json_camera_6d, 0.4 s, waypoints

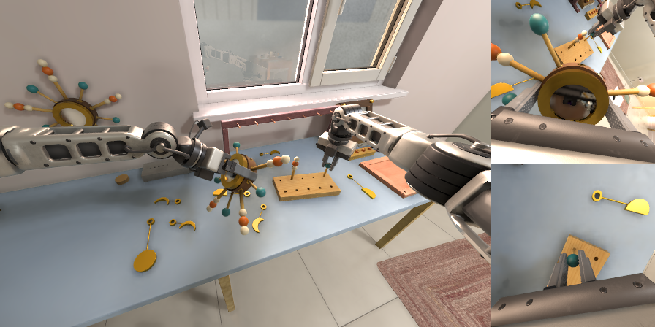R 320 7 634, 8 72 69, 70 45 -55, 20. L -19 28 451, 73 36 58, 61 5 -79, 104. Base. Camera 486, 0 -78 -63
{"right": {"position": [0.320, 0.007, 0.634], "rotation": [0.708, -0.524, 0.473, 0.702, 0.451, -0.551], "gripper": 0.020}, "left": {"position": [-0.019, 0.028, 0.451], "rotation": [0.316, -0.931, 0.184, 0.607, 0.049, -0.793], "gripper": 0.104}, "base": [0.000, 0.000, 0.000]}

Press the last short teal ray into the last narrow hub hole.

{"right": {"position": [0.317, -0.024, 0.605], "rotation": [0.710, -0.512, 0.484, 0.702, 0.453, -0.550], "gripper": 0.000}, "left": {"position": [-0.019, 0.027, 0.450], "rotation": [0.315, -0.931, 0.183, 0.607, 0.049, -0.794], "gripper": 0.094}, "base": [0.000, 0.000, 0.000]}
